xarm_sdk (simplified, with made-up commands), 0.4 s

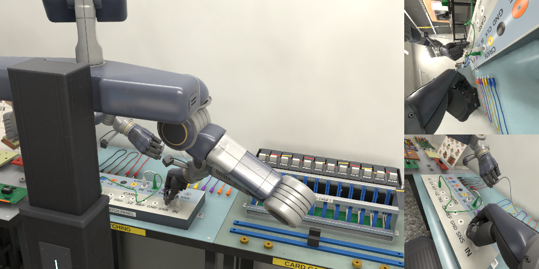R 264 -85 65, -16 32 -93, 80 60 7, 0, tips 15 39 123, 16 58 126, 7 46 63, -11 43 56, -22 42 51. L 471 24 100, 49 -62 -62, 79 62 0, 0, tips 18 -38 106, 19 -52 108, 6 -45 62, -10 -43 56, -22 -42 51. Base. Camera -829 -551 787, 88 28 -39, 31 -95 1
right.set_servo_cartesian([264.2, -84.5, 65.1, 175.5, -20.6, 128.4])
right.set_gripper_position(0)
right.move_thumb(14.6, 38.6, 123.3)
right.move_index(15.9, 57.5, 125.7)
right.move_middle(6.8, 45.6, 62.6)
right.move_ring(-10.5, 43.2, 55.8)
right.move_little(-22.1, 42.0, 51.0)
left.set_servo_cartesian([470.9, 24.0, 99.7, -179.8, 51.9, 128.3])
left.set_gripper_position(0)
left.move_thumb(17.6, -37.9, 105.7)
left.move_index(19.2, -51.6, 107.6)
left.move_middle(6.4, -45.1, 62.2)
left.move_ring(-10.0, -43.0, 55.8)
left.move_little(-21.8, -41.8, 50.7)
base.move(0.0, 0.0, 0.0)

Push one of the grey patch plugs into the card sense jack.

right.set_servo_cartesian([264.4, -85.8, 52.5, 176.0, -20.4, 128.2])
right.move_thumb(19.5, 72.7, 105.3)
right.move_index(23.7, 21.4, 105.2)
right.move_middle(6.8, 45.6, 62.5)
right.move_ring(-10.7, 43.4, 55.3)
right.move_little(-21.4, 41.3, 51.4)
left.set_servo_cartesian([471.4, 24.2, 99.5, -179.8, 51.9, 128.3])
left.move_thumb(17.9, -42.7, 103.5)
left.move_index(20.2, -46.6, 104.4)
left.move_middle(6.4, -44.4, 62.7)
left.move_ring(-10.1, -43.3, 55.7)
left.move_little(-21.1, -41.0, 51.3)
base.move(-0.1, 0.1, 0.0)
